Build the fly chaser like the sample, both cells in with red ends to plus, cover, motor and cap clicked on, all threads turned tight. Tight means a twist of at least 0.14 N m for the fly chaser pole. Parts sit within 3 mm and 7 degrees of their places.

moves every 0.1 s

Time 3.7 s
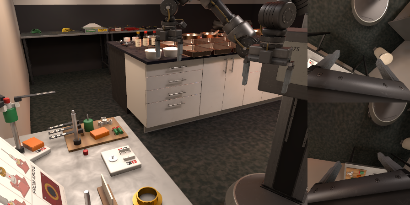C522 R517560522500600500576500435110e556482571 L587563430500600500576500435110e655475427

hold
Le499502496
Le497505490
Le496508485
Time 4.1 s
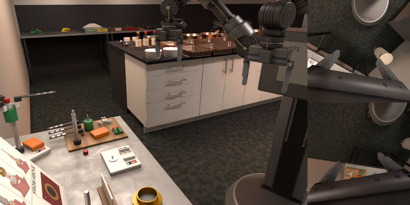C522 R517560522500600500576500435110e556482571 L587563430500600500576500435110e654476425

Le495510484
Le494511484
Le494511487
hold
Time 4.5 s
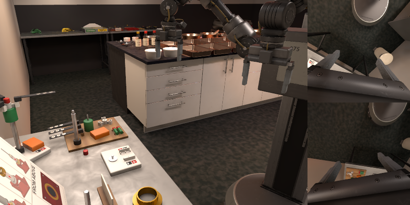C522 R517560522500600500576500435110e556482571 L587563430500600500576500435110e652480419

hold
hold
hold
B503500500
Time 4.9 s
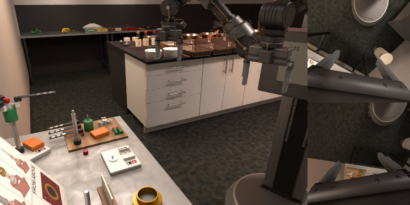C522 R517560522500600500576500435110e556482571 L587563430500600500576500435110e652481419

B512500500
R500500499 B524500500
B537500500
B547500500
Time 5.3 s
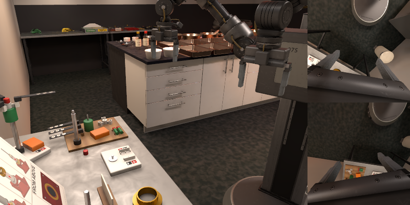C522 R510560514500600500576500435110e551482564 L580563422500600500576500435110e646480412

B555500500
B562500500
B565500500
B568500500
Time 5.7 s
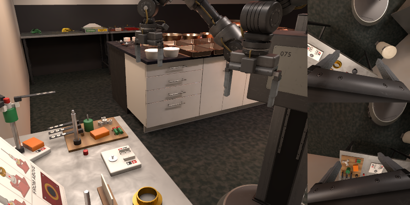C522 R492560494500600500576500435110e534482545 L563563402500600500576500435110e630480393

B567500500
B564500500
B558500499
B549500499
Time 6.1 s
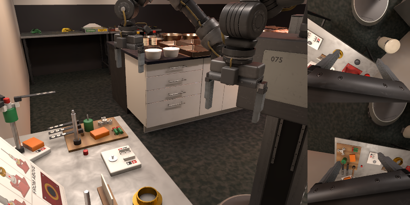C522 R475560473500600500576500435110e517482525 L545564381500600500576500435110e612481372

B540500500
B530500500
B517500500
hold
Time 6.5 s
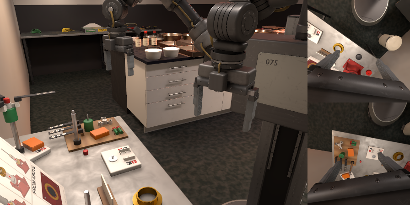C522 R468560465500600500576500435110e508482515 L538564373500600500576500435110e603481362

hold
hold
hold
hold
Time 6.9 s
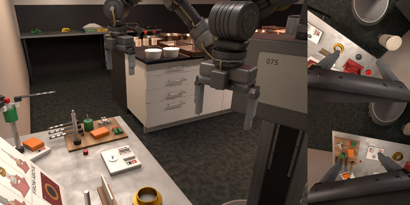C522 R469560466500600500576500435110e508482515 L539563374500600500576500435110e603480362

R496517504500503500460
R495535510500506500460
R493549514500509500460e482525512
R492554514500512500471e481528511
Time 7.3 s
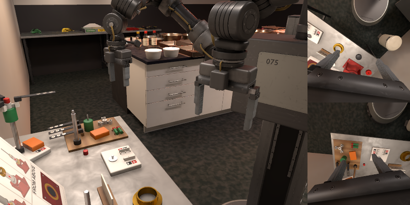C522 R466575470500600500569500428070e503489518 L539563374500600500576500435110e603480362

R492557512500514500500e479533511
R494558510500515500500
R496557508500515501500
R497557506500514501500
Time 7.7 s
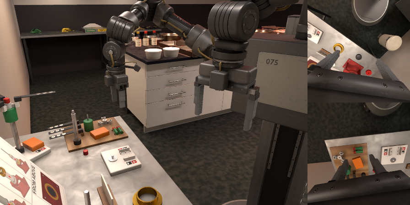C522 R464596474500600500554500416062e494503522 L539563374500600500576500435110e603480362

R499553504500510500500
R499545501500507500500
R500534500
R500522500
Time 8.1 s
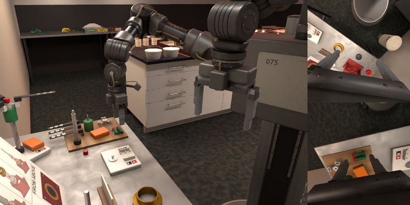C522 R463616475500600500545500410062e488516522 L538563374500600500576500435110e603480362

R500512500
R500505500
hold
R501500500
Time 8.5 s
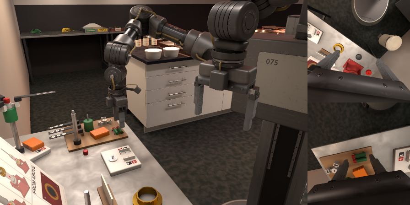C522 R463619475500600500545500410062e487518522 L539563374500600500576500435110e603480362

R501500500
hold
hold
R500509500
R500518500
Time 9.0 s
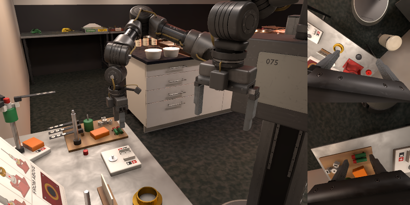C522 R463620475500600500545500411062e486519522 L539563374500600500576500435110e603480362

R500519500
R500514500
hold
hold
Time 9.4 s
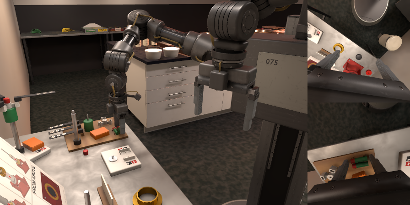C522 R463626475500600500545500410062e485522521 L538563374500600500576500435110e603480362

R500499499
hold
hold
R500500500500501500460
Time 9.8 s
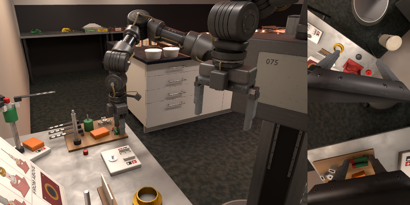C522 R463626475500600500545500411062e485522521 L539563374500600500576500435110e603480362

R501500500500500500460
R501500500500500500460
R501500500500500500490
R501497500500499500490
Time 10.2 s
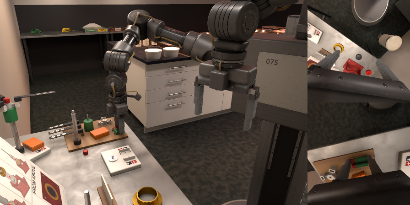C522 R463626475500600500544500410049e485523521 L539563374500600500576500435110e603480362

R501484499500496500490
R501469498500489500500
R503459492500475500500
R506458485500461500500
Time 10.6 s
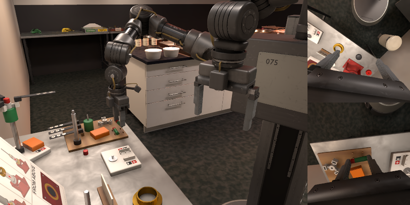C522 R464615473500600500560500420049e487516522 L539563374500600500576500435110e603480362

R507464479501454500500
R508472476501453500500
R509479474500453500500e503473476
R509482473499452500500
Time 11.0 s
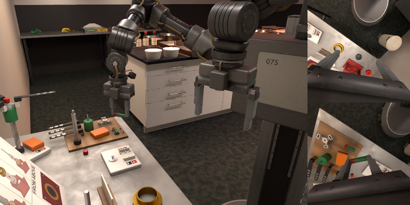C522 R467603464499600501597501474049e489503513 L539563374500600500576500435110e603480362

R509485473500452500500
R509488473500452500500
R509491472500452499500
R509493471500452499500
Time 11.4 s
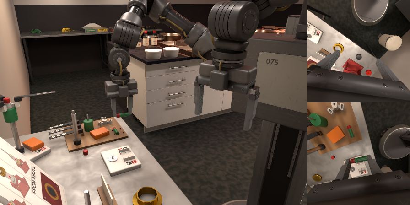C522 R470598454499600500594500533049e490495502 L539563374500600500576500435110e603480362

R510495471500452500500
R510498471499453500500
R510503471499453500500e497498473
R509509471500453500500e492506474
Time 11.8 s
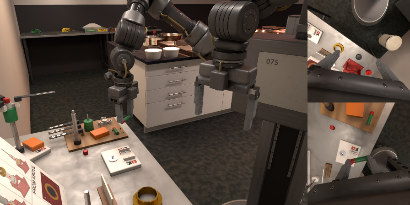C522 R475597441500600500544500590049e489492490 L539563374500600500576500435110e603480362

R509517473500452500500e485517477
R508526476500453500500e483521477
R505535483500456500500
R503539490500461500500
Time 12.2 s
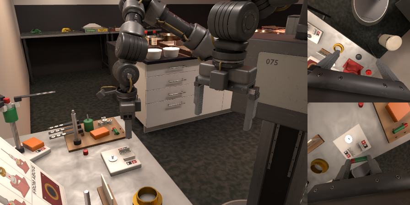C522 R478605431500600501487499599049e483499479 L539563374500600500576500435110e603480362

R502534495499474500500
R501525499499489500500
R500514501
R500506501
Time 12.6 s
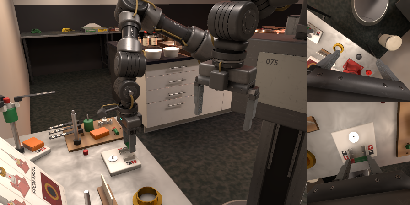C522 R478618429500600500457500590049e480505474 L539563374500600500576500435110e603480362

hold
R501500500500500500500
hold
R500500500
hold
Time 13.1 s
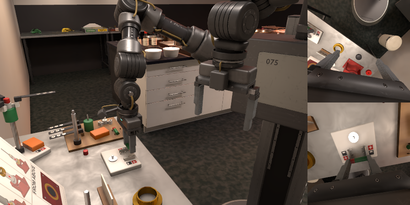C522 R478619430500600500457500590049e480506474 L539563374500600500576500435110e603480362

hold
R500501499
R499502499
R499503499
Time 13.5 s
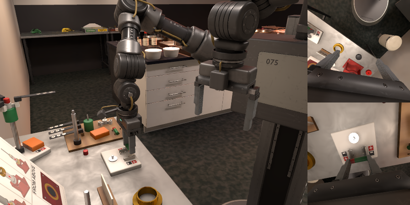C522 R478620429500600500457500590049e480506474 L539563374500600500576500435110e603480362

R500504500
R501505500
R501505500
R500506500
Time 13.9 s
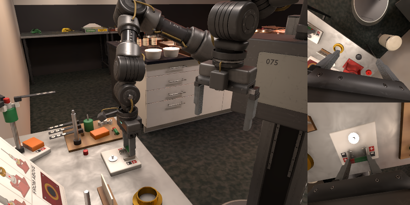C522 R478622429500600500457500590049e479507473 L539563374500600500576500435110e603480362

R500506500
R500506500
hold
R500504500
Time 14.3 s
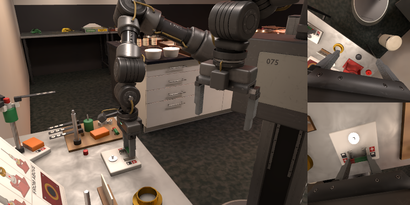C522 R478622429500600500457500590049e479508472 L539563374500600500576500435110e603480362

R500501501
hold
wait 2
R500500500500500500513
hold
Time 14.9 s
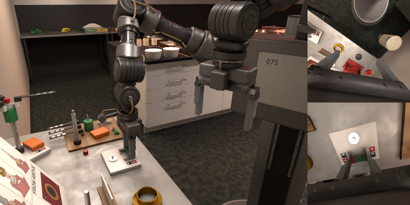C522 R478622429500600500457500590049e479508472 L539563374500600500576500435110e603480362

hold
hold
R500493501
R500480501
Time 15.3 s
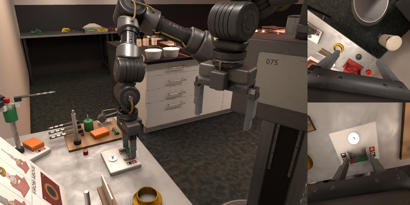C522 R478622429500600500457500590062e479507473 L539563374500600500576500435110e603480362

R497471508
R492470520
R486476534
R480483545
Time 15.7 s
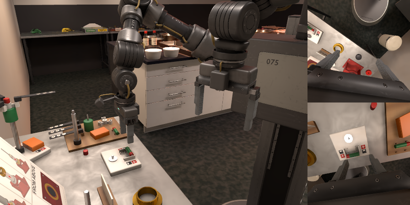C522 R476611434499600500457500590062e482501485 L539563374500600500576500435110e603480362

R477490553
R477495554
R478500554501499500500
R478505553
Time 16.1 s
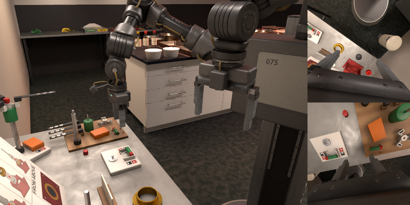C522 R465608459500600499456501590062e486504507 L539563374500600500576500435110e603480362

R481512545
R487518532
R492521517
R496521507
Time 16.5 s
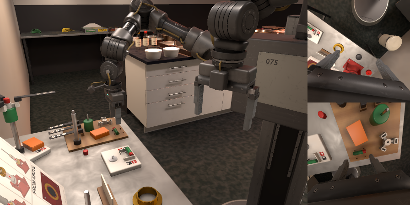C522 R460614473500600500456500590062e487511517 L539563374500600500576500435110e603480362

R499515502
R501508500
hold
hold
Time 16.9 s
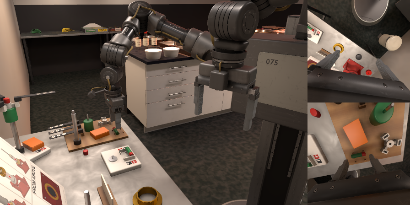C522 R460619473500600500456500590062e486514517 L539563374500600500576500435110e603480362

hold
R499510499
R499519499
R499520500
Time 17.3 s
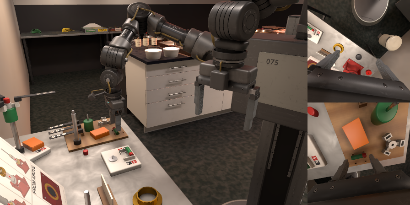C522 R459621473500600500456500590062e484516516 L539563374500600500576500435110e603480362

R499514500
R500506499499499500500
R501502500
hold
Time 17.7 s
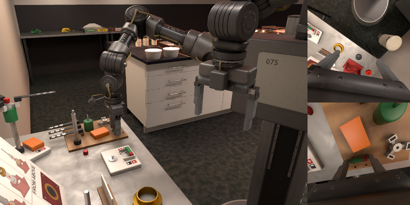C522 R459626473500600500455500589062e483518515 L539563374500600500576500435110e603480362

hold
R500499500500500500460
R500499500500500500460
R500500500500500500460
R500500500500500500460
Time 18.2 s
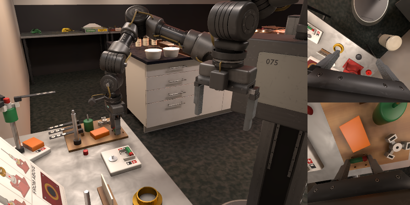C522 R459626473500600500455500589050e483518516 L539563374500600500576500435110e603480362

R500500500500500500460
R500500499500501500490
R501498499500500500490
R501487498500500500490
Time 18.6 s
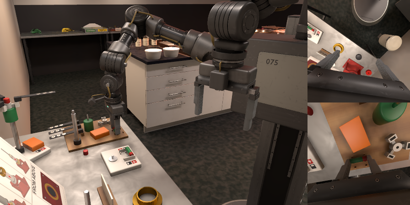C522 R459626473500600500456500590049e483518515 L539563374500600500576500435110e603480362

R502475495
R507471479
R513474461
R518480446
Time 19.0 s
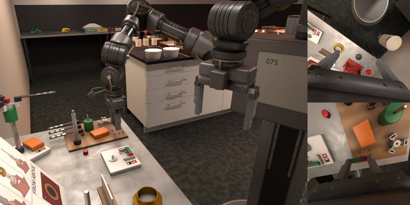C522 R462616465500600500456500590049e484511510 L539563374500600500576500435110e603480362

R519485439
R521490436500501500500
R521494438
R518503446
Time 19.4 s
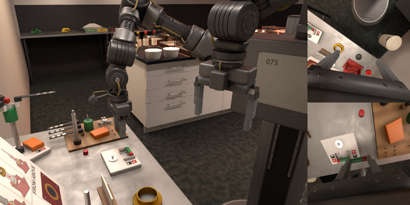C522 R470611439499600501456499590049e482503487 L539563374500600500576500435110e603480362

R514511456
R508517475
R503519491
R500514500
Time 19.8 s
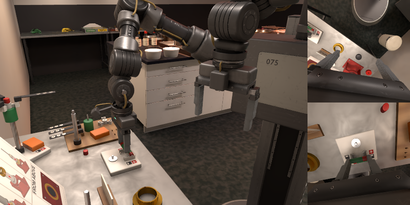C522 R474616427500600501456499590049e480506473 L539563373500600500576500435110e603480362

R499507501
hold
R500500500
hold
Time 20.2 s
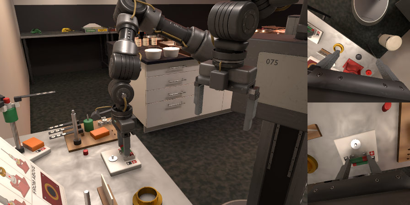C522 R474619427500600500456500590049e479507472 L539563374500600500576500435110e603480362

hold
hold
hold
R501500500
R501502501
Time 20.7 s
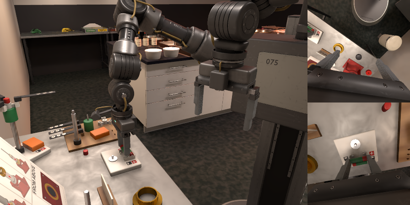C522 R474619427500600500456500590049e479507472 L539563374500600500576500435110e603480362

R501503501
R501503500
R501504500
R500506500
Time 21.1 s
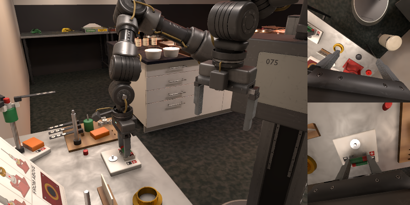C522 R474620427500600500456500590049e479508472 L539563374500600500576500435110e603480362

R500507500
R500506500
R500505500
hold
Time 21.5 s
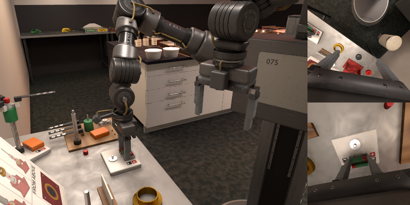C522 R474623427500600500456500590049e478509471 L539563374500600500576500435110e603480362

R500502500
R500500500
hold
R500499500
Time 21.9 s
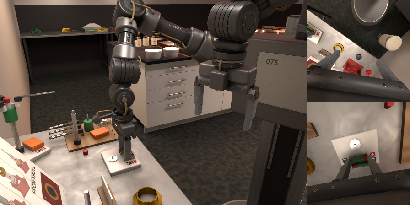C522 R474623427500600500456500590049e478509472 L539563374500600500576500435110e603481362

R500499500500500500500
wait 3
R500499500500500500510
R500499500500500500509
hold
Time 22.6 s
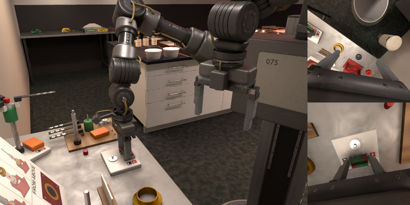C522 R474623427500600500456500590058e478509472 L539563374500600500576500435110e603480362

hold
R499496503
R497489507
R494487513
R491494519
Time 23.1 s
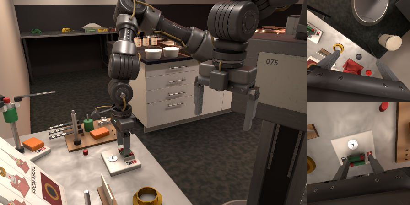C522 R473619430500600500456500590058e479507476 L539563374500600500576500435110e603480362

R491503518
R494511511
R498514503
R500513500
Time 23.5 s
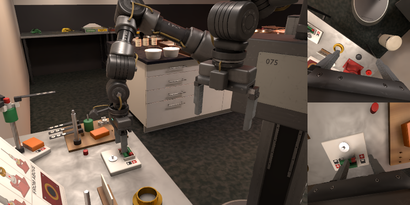C522 R470622435500600500456500590058e478509479 L539563374500600500576500435110e603480362

R500511500
hold
hold
hold
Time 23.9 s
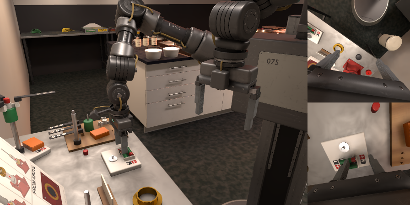C522 R470623435500600498456502590058e478510480 L539563374500600500576500435110e603480362

hold
R504497503
R508488504
R510492505
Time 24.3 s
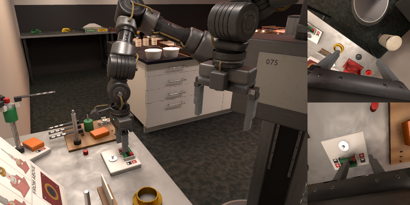C522 R471621436500600499456501590058e479508481 L538564374500600500576500435110e603481362

R511503505e498504503
R507512504e495510499
R502514501
R500513501
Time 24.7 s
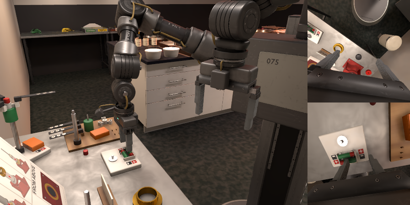C522 R474622437500600499456501590058e478510482 L539563374500600500576500435110e603480362

hold
hold
R500494501502501500519
R499479503502504500500
